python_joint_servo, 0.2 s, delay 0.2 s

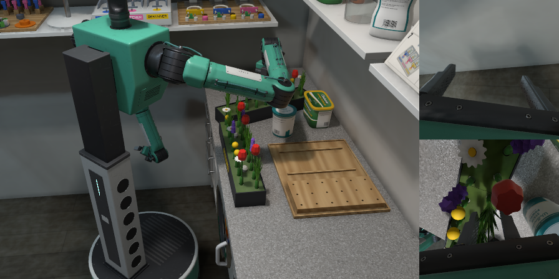R joints 62 49 -61 94 73 -98 37, 618 -321 1071, -1 1 -100, 5 -100 -1, 35. L joints 34 4 -137 47 -140 90 -50, 330 286 586, 24 87 -44, 59 -49 -64, 110. Torso joints 797. Base. Camera -894 -1175 1939, 65 52 -56, 62 -79 -2
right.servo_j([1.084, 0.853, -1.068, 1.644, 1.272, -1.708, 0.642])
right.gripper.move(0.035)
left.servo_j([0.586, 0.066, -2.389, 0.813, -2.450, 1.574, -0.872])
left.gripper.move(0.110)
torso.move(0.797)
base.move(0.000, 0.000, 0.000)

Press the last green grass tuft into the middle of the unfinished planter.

right.servo_j([1.089, 0.848, -1.070, 1.642, 1.273, -1.719, 0.645])
right.gripper.move(0.050)
left.servo_j([0.585, 0.066, -2.389, 0.811, -2.450, 1.574, -0.871])
